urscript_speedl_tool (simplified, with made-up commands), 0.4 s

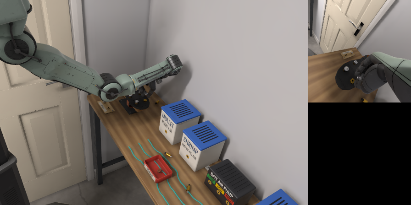R 38 868 1176, -1 100 1, -83 -1 56, 9, tips 20 42 148, 31 68 150, 8 70 150, -14 51 68. Base. Camera 1014, 6 62 79, 100 -9 0

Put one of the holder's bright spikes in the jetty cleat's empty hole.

speedl(in_tool([0.000, -0.004, 0.009, 0.01, 0.01, -0.24]), a=5)
rq_move(255)
set_thumb([-0.004, -0.008, 0.003])
set_index([0.000, 0.000, 0.000])
set_middle([0.001, 0.004, 0.003])
set_ring([0.000, 0.003, -0.003])
set_base([0.000, 0.000, 0.000])
